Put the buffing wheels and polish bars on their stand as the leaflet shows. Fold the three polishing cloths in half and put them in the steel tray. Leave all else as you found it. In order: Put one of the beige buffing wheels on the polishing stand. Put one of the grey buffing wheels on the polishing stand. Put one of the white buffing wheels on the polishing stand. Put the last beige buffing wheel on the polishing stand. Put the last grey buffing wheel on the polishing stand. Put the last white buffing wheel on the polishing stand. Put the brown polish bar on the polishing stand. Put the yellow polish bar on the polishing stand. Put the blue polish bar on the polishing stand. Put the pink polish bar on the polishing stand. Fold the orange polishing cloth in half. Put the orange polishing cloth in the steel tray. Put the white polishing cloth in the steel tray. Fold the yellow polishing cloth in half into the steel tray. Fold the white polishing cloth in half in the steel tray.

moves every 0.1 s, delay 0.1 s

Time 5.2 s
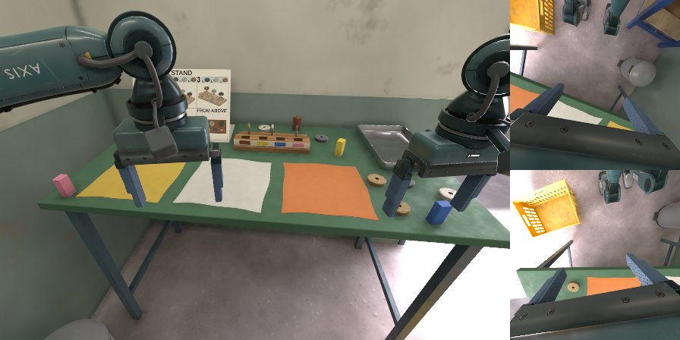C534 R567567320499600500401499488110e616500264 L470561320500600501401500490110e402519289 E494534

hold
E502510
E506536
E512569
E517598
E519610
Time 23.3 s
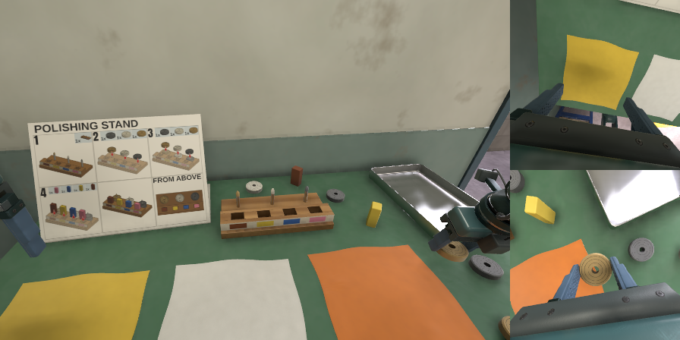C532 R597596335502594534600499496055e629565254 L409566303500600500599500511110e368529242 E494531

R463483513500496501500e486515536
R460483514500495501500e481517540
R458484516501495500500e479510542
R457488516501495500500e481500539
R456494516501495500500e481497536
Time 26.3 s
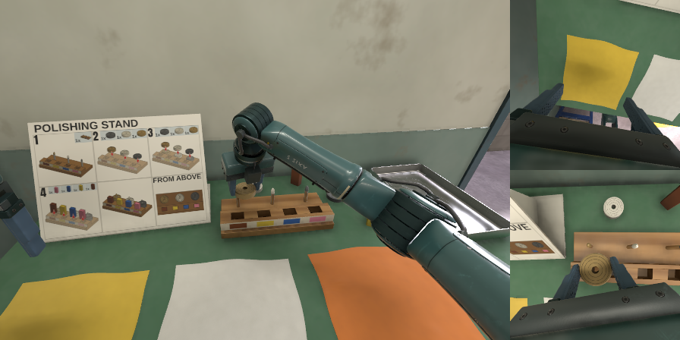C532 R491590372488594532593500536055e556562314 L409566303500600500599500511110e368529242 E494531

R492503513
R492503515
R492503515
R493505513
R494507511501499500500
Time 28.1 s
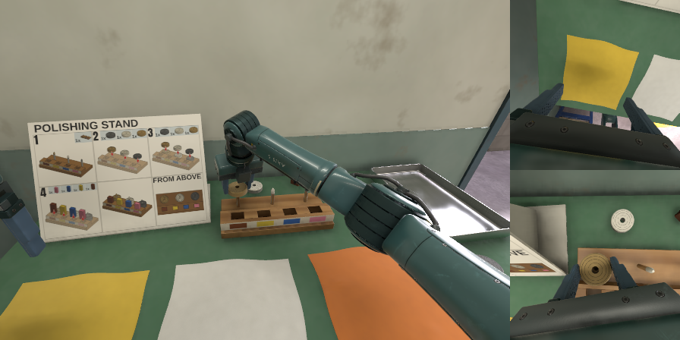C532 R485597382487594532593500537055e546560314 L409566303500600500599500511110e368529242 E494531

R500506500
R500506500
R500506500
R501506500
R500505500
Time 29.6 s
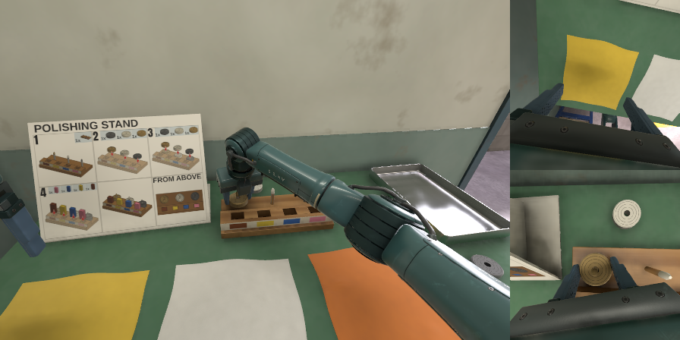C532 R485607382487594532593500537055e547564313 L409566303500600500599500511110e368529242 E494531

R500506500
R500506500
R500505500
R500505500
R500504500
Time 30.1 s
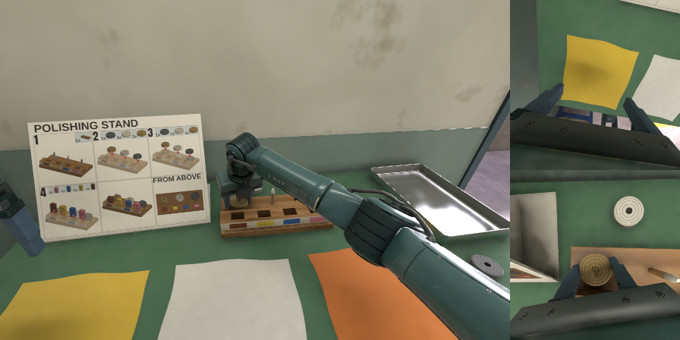C532 R485609382487594532593500537055e546565313 L409566303500600500599500511110e368529242 E494531

hold
hold
R500500500500500499518
hold
hold
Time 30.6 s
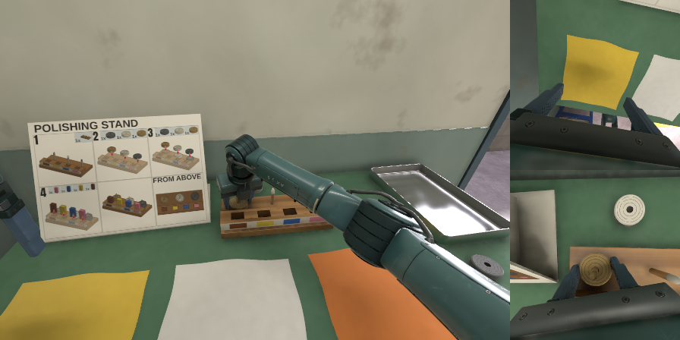C532 R485610382488594532593499537066e546565312 L409566303500600500599500511110e368529242 E494531

hold
hold
hold
R500491500
R500480500
R500467500
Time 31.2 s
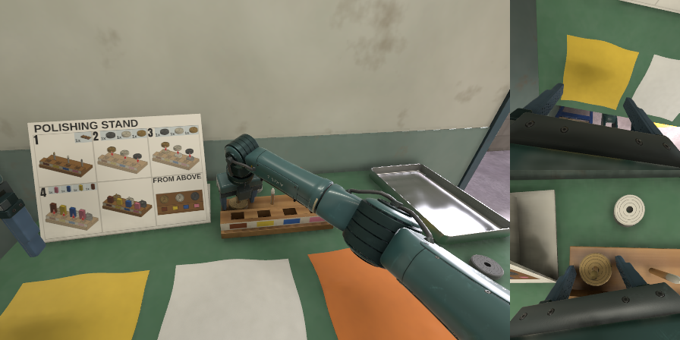C532 R485608382488594532593499537073e546564313 L409566303500600500599500511110e368529242 E494531

R501461500
R507463501499501501500e502487503
R515472504499503501500e507491502
R528484507500505500500
R538493509500506500500
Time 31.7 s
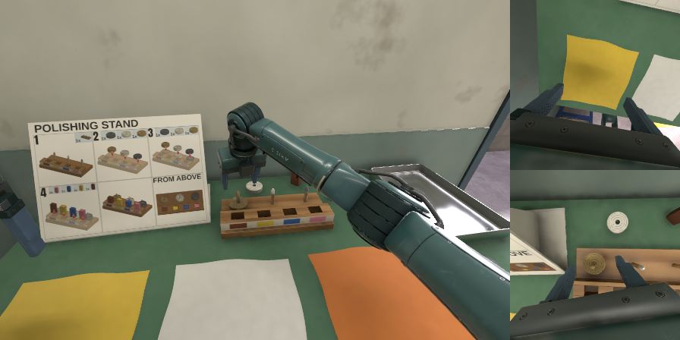C532 R489591383488594532594500534073e550557315 L409566303500600500599500511110e368529242 E494531

R543500510500507500500
R545501511500507500500
R544501511500507500500
R544500510500507500500
R543500510500507500500
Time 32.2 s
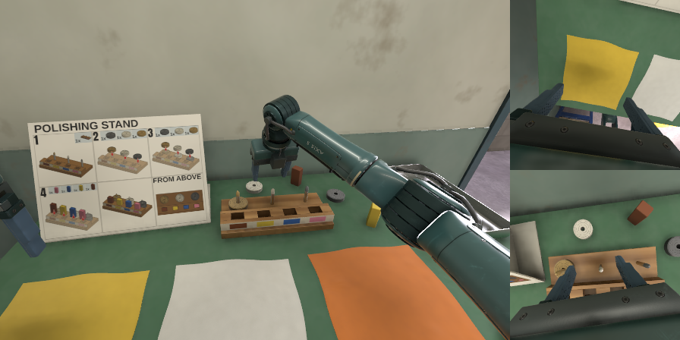C532 R512590388492594534598500522073e564558314 L409566303500600500599500511110e368529242 E494531

R545499511500507500500
R544499511500507500500
R544500510500508500503
R543500510499508500500
R543500510499507500500
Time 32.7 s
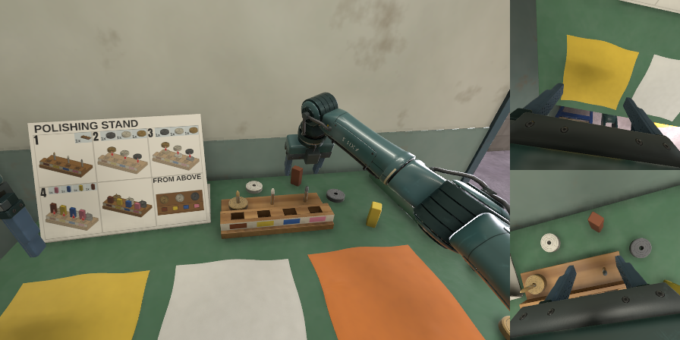C532 R536590394497594534600500508076e575557313 L409566303500600500599500511110e368529242 E494531

R543500510500507500500
R542503509501507500500
R536512508500505500500
R530522506500503500500
R520525503
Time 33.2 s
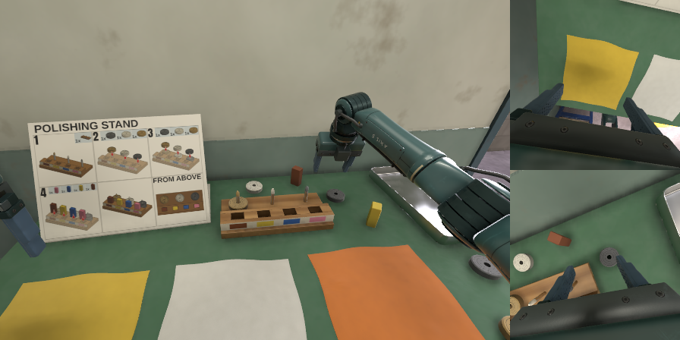C532 R557593399500594534600501497076e581557311 L409566303500600500599500511110e368529242 E494531

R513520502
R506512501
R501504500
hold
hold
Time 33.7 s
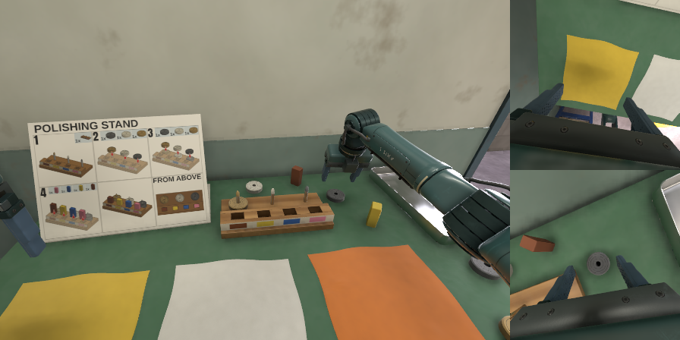C532 R561600400501594534600501497076e582560310 L409566303500600500599500511110e368529242 E494531

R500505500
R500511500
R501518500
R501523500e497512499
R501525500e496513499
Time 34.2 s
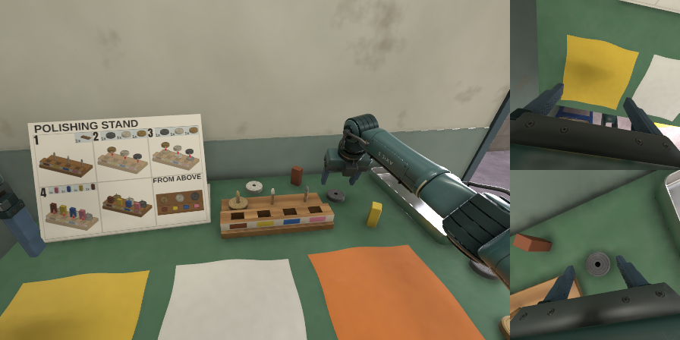C532 R562606400501594534600500497076e582563309 L409566303500600500599500511110e368529242 E494531

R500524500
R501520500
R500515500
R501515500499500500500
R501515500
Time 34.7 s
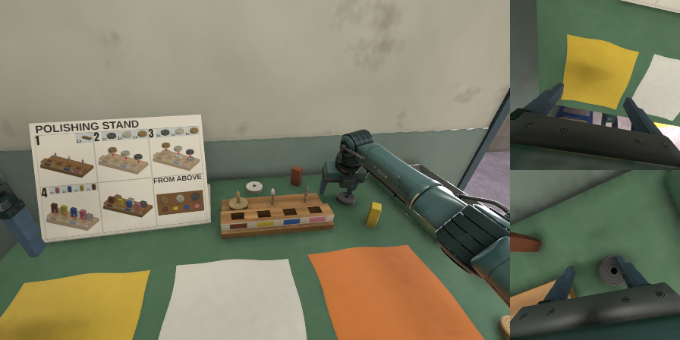C531 R562613401502594535600499497076e581566310 L409567303500600501599500511110e368529242 E494531

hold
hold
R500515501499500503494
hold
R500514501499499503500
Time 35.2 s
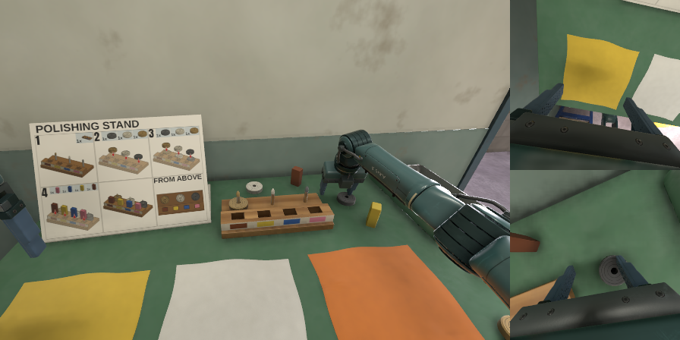C531 R562613401504594535600498496070e581566310 L409567303500600501599500511110e368529243 E494531

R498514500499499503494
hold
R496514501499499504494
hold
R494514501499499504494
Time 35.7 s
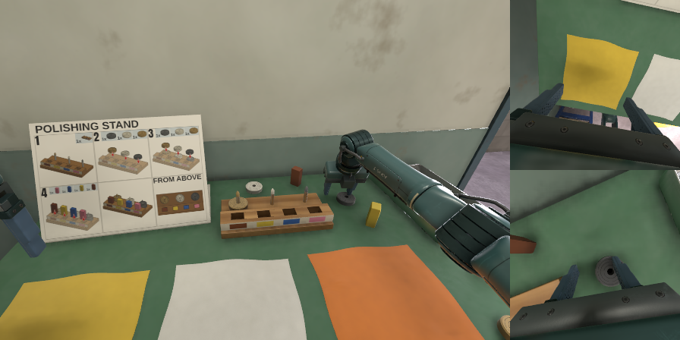C531 R563613401504594535600497496062e581565310 L409566303500600501599500511110e368529242 E494531

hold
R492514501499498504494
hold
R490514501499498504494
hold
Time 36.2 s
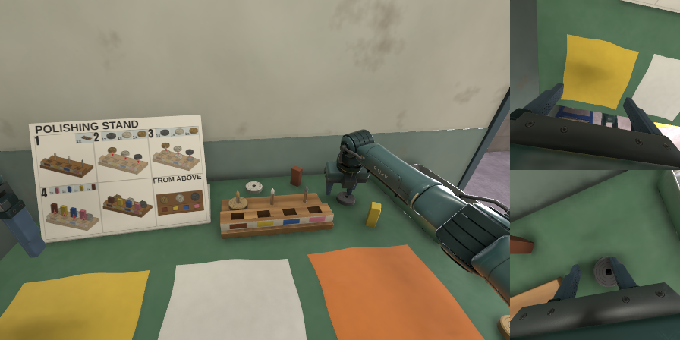C531 R564613400505594535600496496052e581565310 L409566303500600501599500511110e368529242 E494531

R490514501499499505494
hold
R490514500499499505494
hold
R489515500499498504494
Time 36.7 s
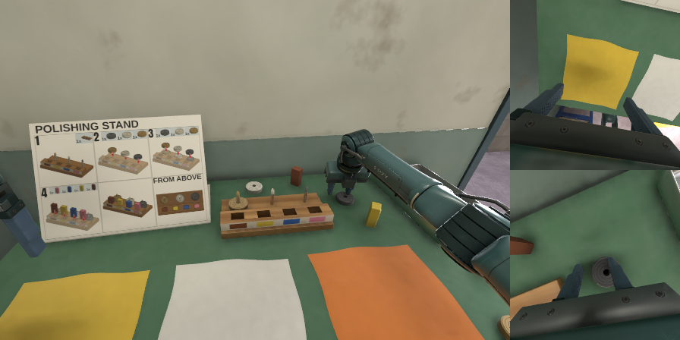C531 R564613400505594535600496495046e581565310 L409566303500600501599500511110e368529242 E494531

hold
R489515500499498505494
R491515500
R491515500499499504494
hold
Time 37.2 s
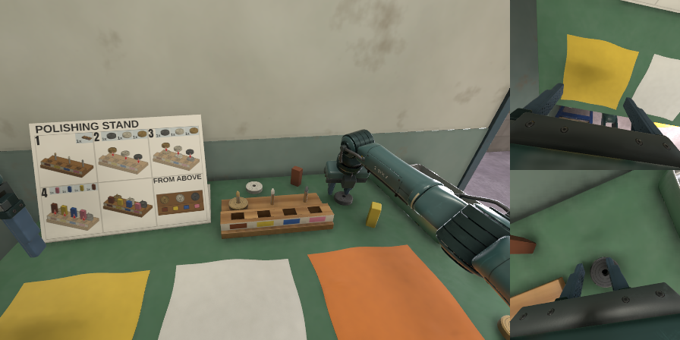C531 R564613401505593536600496496037e581565309 L409566303500600501599500511110e368529242 E494531

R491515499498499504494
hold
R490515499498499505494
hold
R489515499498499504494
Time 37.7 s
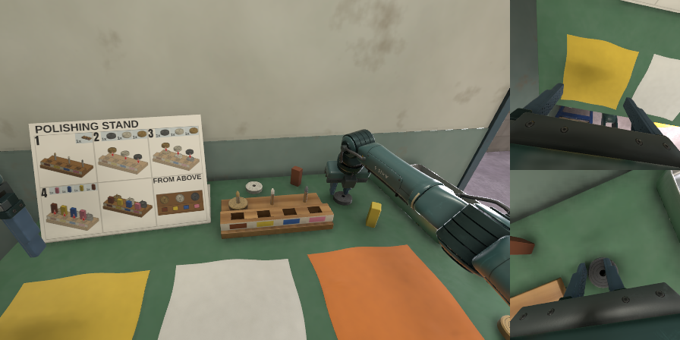C531 R564613401505593535600497496032e581565309 L409566303500600501599500511110e368529242 E494531

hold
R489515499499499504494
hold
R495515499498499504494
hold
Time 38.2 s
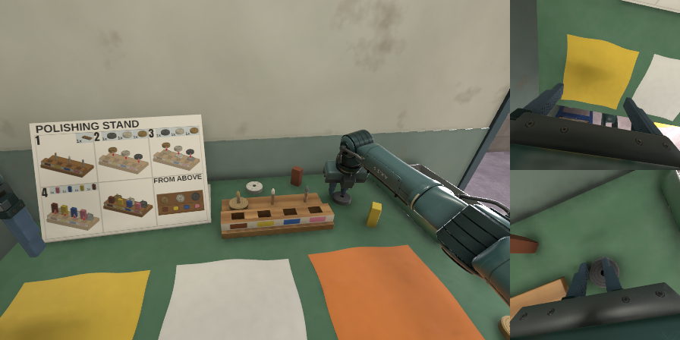C531 R563613401503593536600498497026e581566309 L409566303500600501599500511110e368529242 E494531

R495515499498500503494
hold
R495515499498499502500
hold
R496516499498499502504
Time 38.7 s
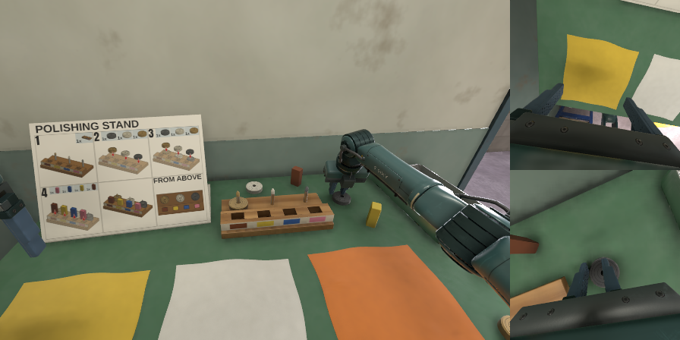C531 R563612401503593535600498496024e581565310 L409566303500600501599500511110e368529242 E494531

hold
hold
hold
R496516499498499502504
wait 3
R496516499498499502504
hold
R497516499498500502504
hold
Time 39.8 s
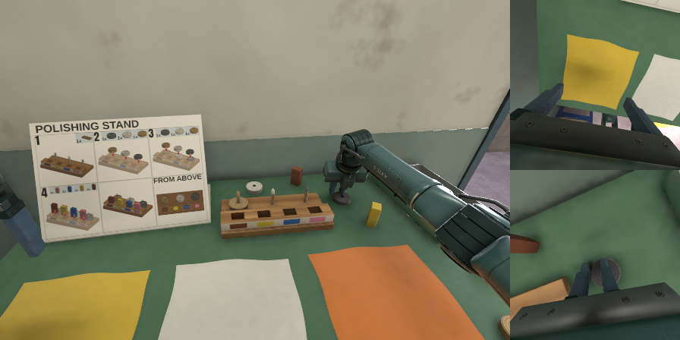C531 R563612401502593536600499496021e581565310 L409566303500600501599500511110e368529242 E494531

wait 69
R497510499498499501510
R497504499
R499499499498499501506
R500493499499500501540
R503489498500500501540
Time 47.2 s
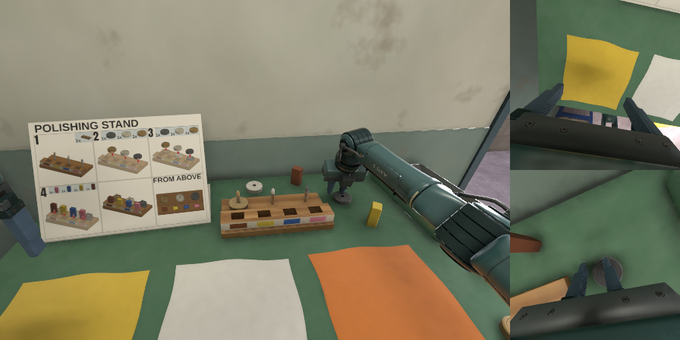C532 R562612400502594534600499497025e581564309 L409566303500600500599500511110e368529242 E494531

R505490497500500501540
R507493496500500500539
R506493496
R506493496
R506494497
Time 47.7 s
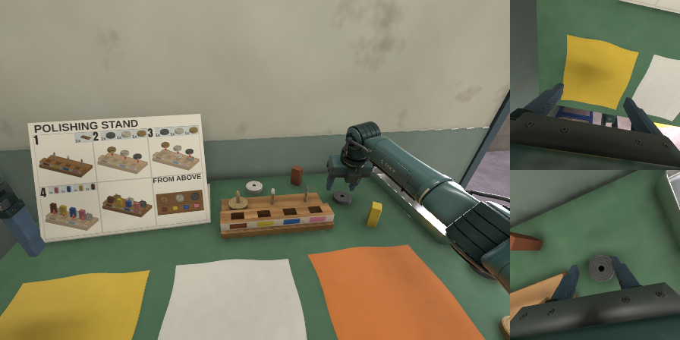C532 R565607398501594534600500497069e585564308 L409566303500600500599500511110e368529242 E494531

R504497498
R502499499
hold
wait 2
R500502500
R500503499
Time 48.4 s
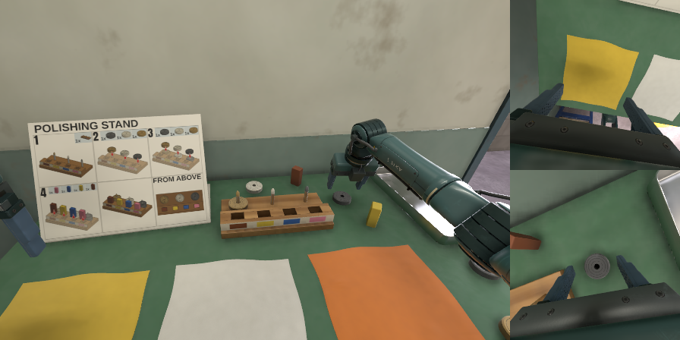C532 R566606397501594534600500497077e586563307 L409566303500600500599500511110e368529242 E494531

R500505499
R501506499
R501506498
R501506498
R500506499
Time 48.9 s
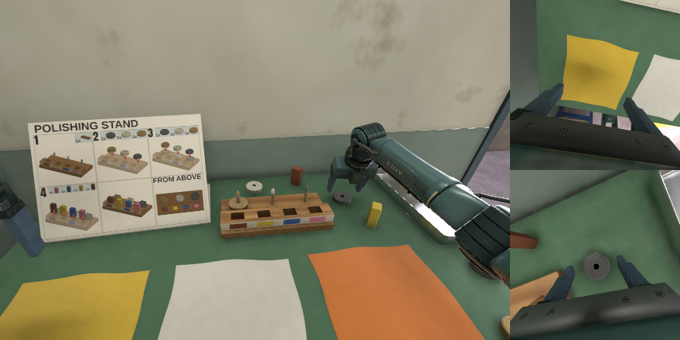C532 R566608397501594534600500497077e587565306 L409566303500600500599500511110e368529242 E494531

R500506500
R500506500
R500506500
R500507500
R500506500
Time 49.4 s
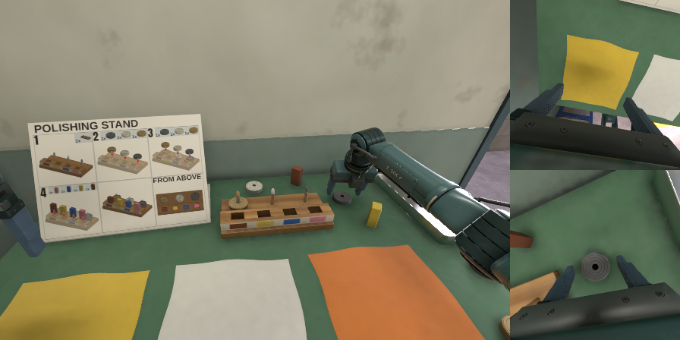C532 R566611397501594534600500497077e587566306 L409566303500600500599500511110e368529242 E494531

R500506500
R499506500
R499506500
R500505500
R501505500
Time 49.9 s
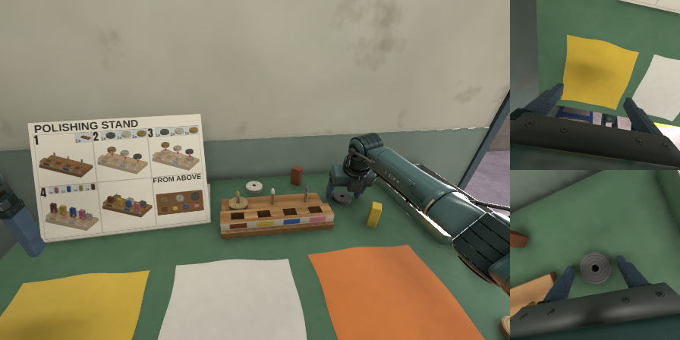C532 R566615397501594534600500497077e587567306 L409566303500600500599500511110e368529242 E494531

R500504500
hold
hold
hold
R501500500500500501494
hold
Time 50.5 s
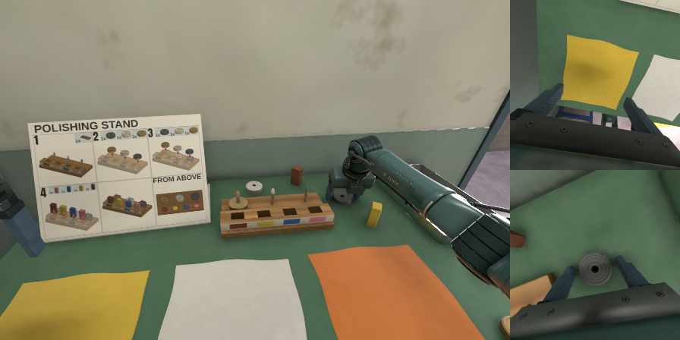C532 R566616397501594534600500497077e586568306 L409566303500600500599500511110e368529242 E494531

R500500500500500500500
R500500500500500500494
hold
R500500500500500500494
hold
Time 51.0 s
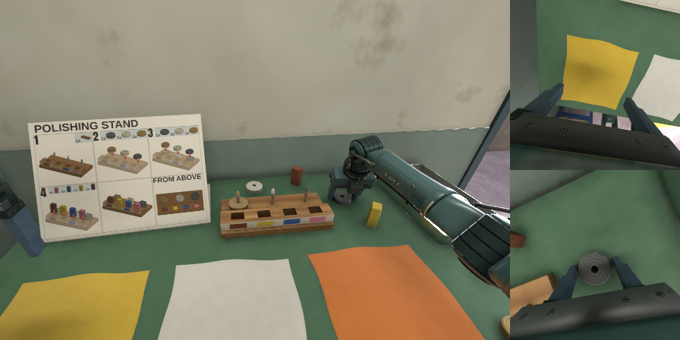C532 R566616397500594534600501497061e587568306 L409566303500600500599500511110e368529242 E494531

R500500500500500500494
R500500500
R500500500500500500494
hold
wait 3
R500491500
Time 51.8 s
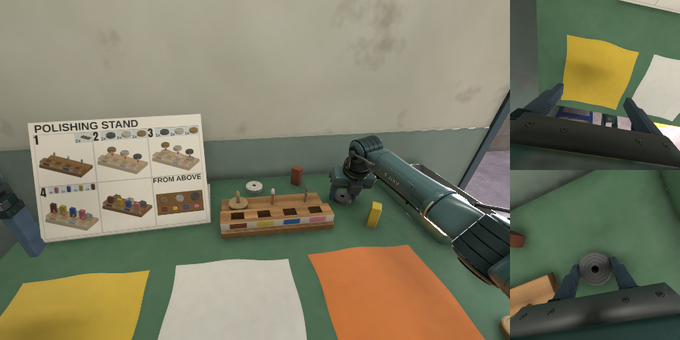C532 R566616397501594534600500497055e587568306 L409566303500600500599500511110e368529242 E494531

R500479500
R500466500
R498459500
R492458498500499500500
R483462495500498500500
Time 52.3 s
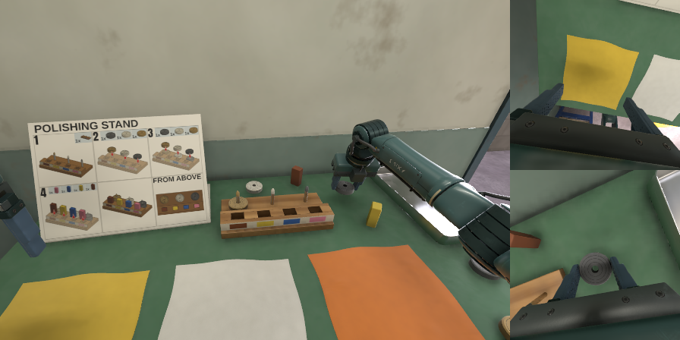C532 R566601397501594534600500497055e588561307 L409566303500600500599500511110e368529242 E494531

R473472492500496500500
R464482491500495500500
R458492490500495499500e486504505
R456499489500495499500
R457505489500494500500
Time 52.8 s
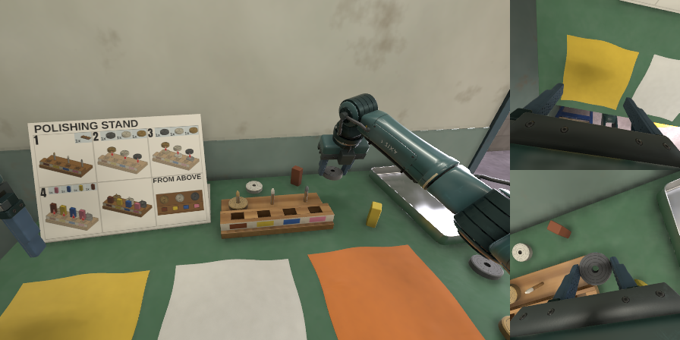C532 R549590392499594534600500505055e583560310 L409566303500600500599500511110e368529242 E494531

R462507490500494500500
R474512493
R488515497
R497511499
hold
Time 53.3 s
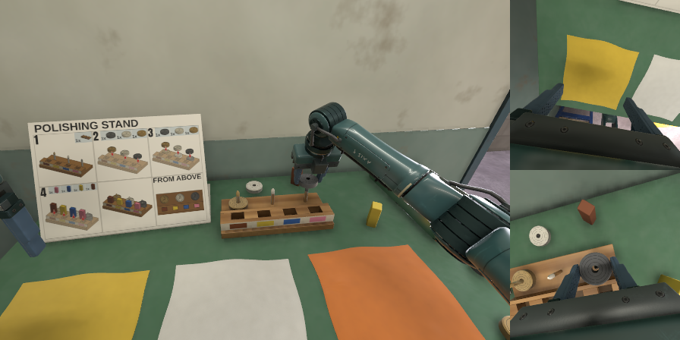C532 R535595388497594534599499511055e579563310 L409566303500600500599500511110e368529242 E494531

R500500500
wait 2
R501501500
R502502500
R501504500
R500505500
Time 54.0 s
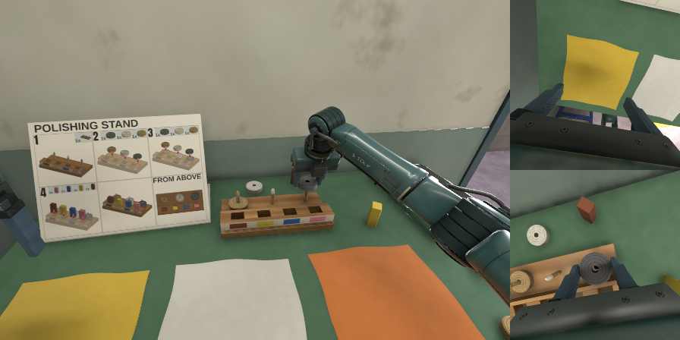C532 R535596388497594534599500511055e579564310 L409566303500600500599500511110e368529242 E494531

R500506500
R500506500
R500506500
R500505500
R500505500
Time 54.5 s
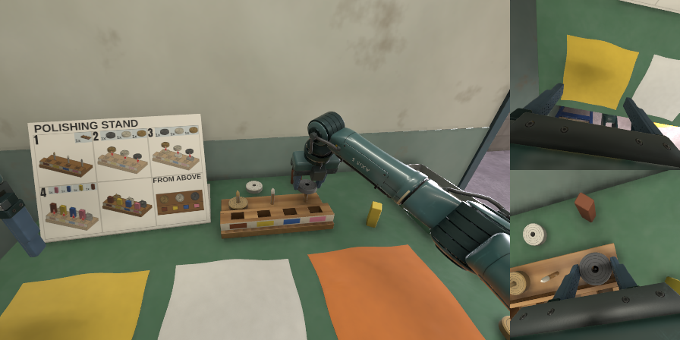C532 R535599388497594534599500511055e579565310 L409566303500600500599500511110e368529242 E494531

R500506500
R500506500
R500506500
R500505500
R500506500
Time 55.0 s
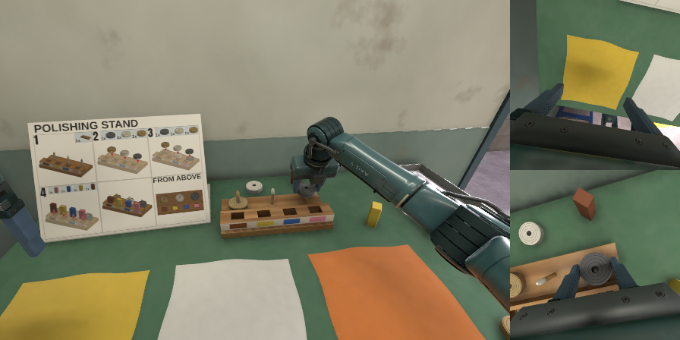C532 R535602388497594534599500511055e579566309 L409566303500600500599500511110e368529242 E494531

R500505500
R500506500
R500506500
R500506500
R500505500
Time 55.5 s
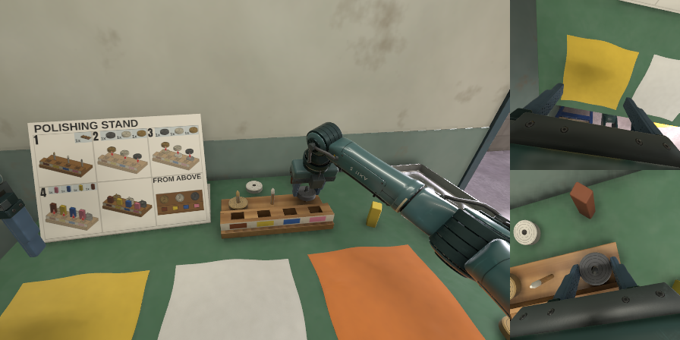C532 R535605388497594534599500511055e579568309 L409566303500600500599500511110e368529242 E494531

R500505500
R500506500
R500506500
R500505500
R500505500
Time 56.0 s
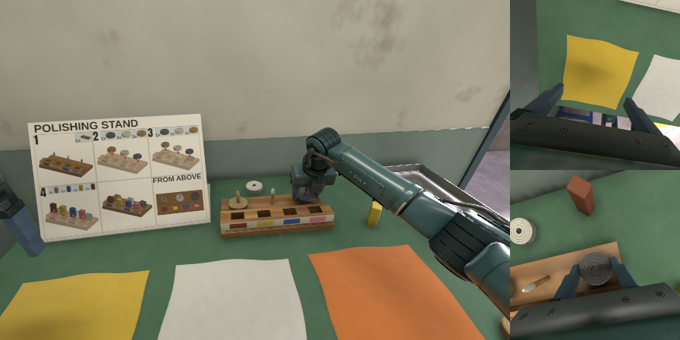C532 R535608388497594534599500511055e579569308 L409566303500600500599500511110e368529242 E494531

R500506500
R500506500
hold
hold
R500500500
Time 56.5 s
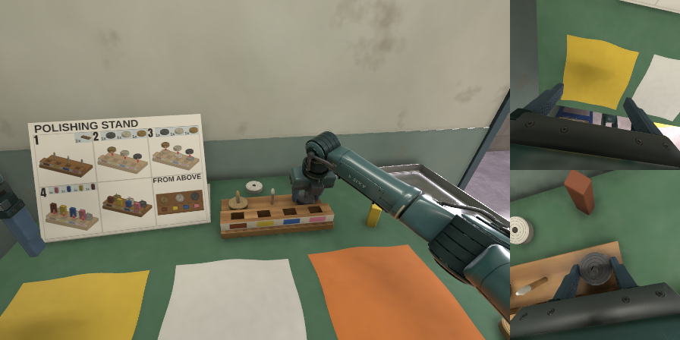C532 R535610388496594534599500511055e579569308 L409566303500600500599500511110e368529242 E494531

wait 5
R500500500500500500518
hold
hold
hold
hold
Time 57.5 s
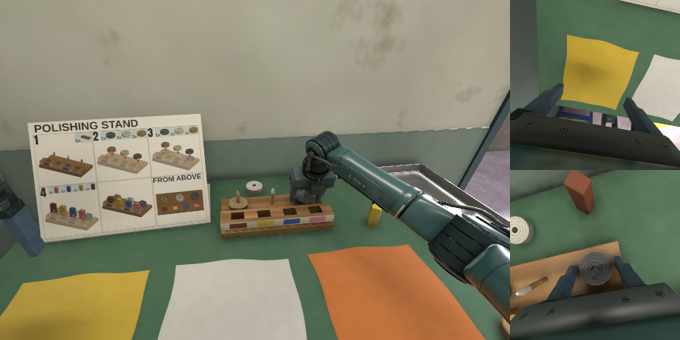C532 R535610388497594534599500511073e579569308 L409566303500600500599500511110e368529242 E494531

hold
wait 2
R500491500
R500480499
R501466499
R503460499
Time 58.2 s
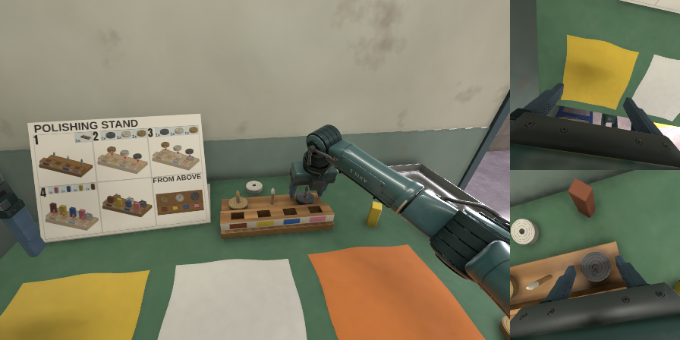C532 R535602388497594534599500511073e580566309 L409566303500600500599500511110e368529242 E494531

R511463494500501500500
R521472488500503500504
R532480483500504500500
R538487480499505501500
R541494479499505500500
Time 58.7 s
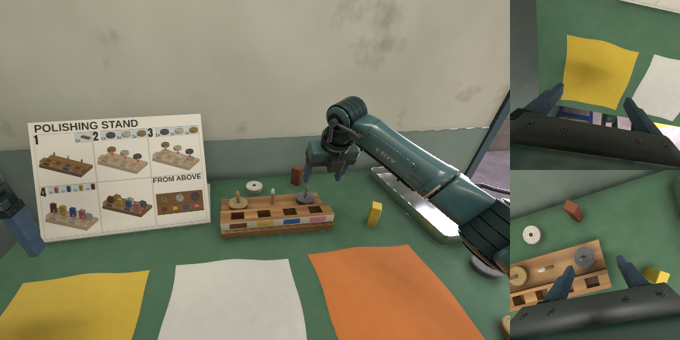C532 R548588381498594535600500506077e591562305 L409566303500600500599500511110e368529242 E494531

R541498479500505500500
R541501478500505500500
R542502478499506500500
R541502478499505500500
R541502478500505500500
